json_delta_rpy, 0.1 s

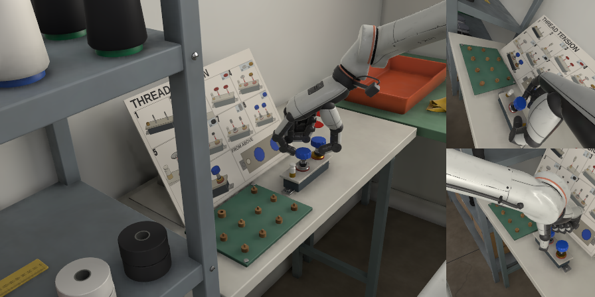R 535 -29 68, -1 -1 -100, 79 61 -1, 29, tips 24 33 154, 23 104 157, 9 62 105, -14 57 93, -30 56 83. Base. Camera -41 831 656, 62 -62 -48, -72 -69 -5

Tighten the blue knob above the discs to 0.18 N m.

{"arm": {"position": {"x": -6.0, "y": 2.9, "z": -0.1}, "rotation": {"roll": -0.1, "pitch": 0.2, "yaw": -0.8}, "grip": 0.19}}
